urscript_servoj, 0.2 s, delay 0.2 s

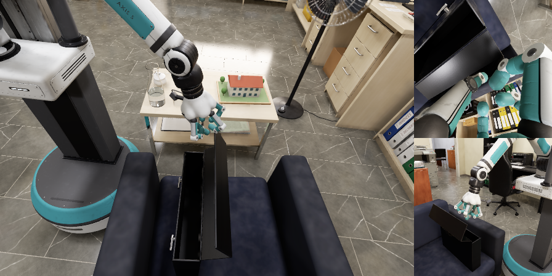R joints -83 43 90 1 29 -11, 142 671 813, 3 31 -95, -6 95 31, 20, tips 0 0 146, 26 -8 108, 16 21 109, -16 22 108, -25 -8 108. Torso joints 602. Camera 609 681 1312, -66 -1 -75, -9 99 7
servoj([-1.4468, 0.7549, 1.5635, 0.0096, 0.4993, -0.1907])
rq_move(223)
set_thumb([0.000, 0.000, 0.146])
set_index([0.026, -0.008, 0.108])
set_middle([0.016, 0.021, 0.109])
set_ring([-0.016, 0.022, 0.108])
set_little([-0.025, -0.008, 0.108])
set_torso([0.602])

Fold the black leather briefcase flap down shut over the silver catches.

servoj([-1.4475, 0.7903, 1.5367, 0.0095, 0.4912, -0.1900])
set_thumb([0.000, 0.000, 0.147])
set_index([0.026, -0.009, 0.108])
set_ring([-0.016, 0.022, 0.109])
set_little([-0.026, -0.008, 0.109])
